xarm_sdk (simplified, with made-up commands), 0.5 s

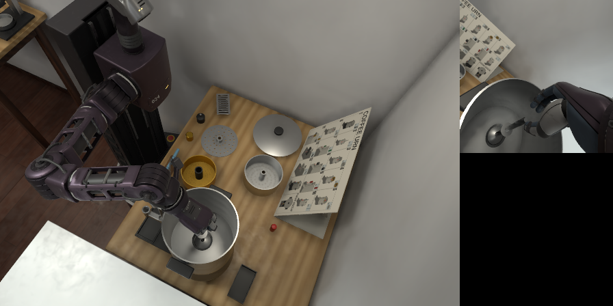R 508 -323 355, 1 2 -100, 100 10 1, 25, tips 13 21 105, 20 58 105, 5 58 105, -8 34 55, -18 33 50. Base. Camera 653 -499 1152, -20 42 -88, 85 52 5
arm.set_servo_cartesian([507.8, -322.7, 354.8, 179.3, -0.8, 95.6])
arm.set_gripper_position(261)
arm.move_thumb(12.7, 20.7, 104.8)
arm.move_index(20.0, 57.9, 105.3)
arm.move_middle(4.8, 58.1, 105.1)
arm.move_ring(-8.0, 33.8, 55.1)
arm.move_little(-17.8, 33.1, 50.4)
base.move(0.0, 0.0, 0.0)

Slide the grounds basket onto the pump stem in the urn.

arm.set_servo_cartesian([516.9, -247.8, 365.2, 179.5, -0.6, 88.9])
arm.set_gripper_position(492)
arm.move_thumb(12.7, 9.7, 104.8)
arm.move_index(20.0, 68.9, 105.3)
arm.move_middle(4.9, 69.2, 105.1)
arm.move_ring(-8.0, 33.8, 54.8)
arm.move_little(-17.6, 33.2, 50.5)
base.move(-0.2, -0.2, 0.0)
